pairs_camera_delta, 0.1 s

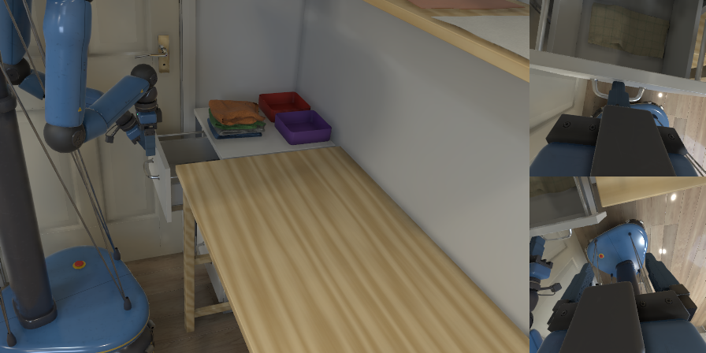R -369 -102 1617, -7 85 53, 35 51 -78, 94. L -426 -101 1903, 43 66 62, 35 51 -79, 0. Base. Camera 1665, 7 -85 -52

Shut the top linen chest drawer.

R: position x=+1 y=+0 z=+1 rotation rx=+0.0 ry=-0.1 rz=+0.1 | L: position x=+29 y=-5 z=+11 rotation rx=+1.1 ry=+1.5 rz=-2.3 | base forward=+0 left=+0 turn_left=+0.0
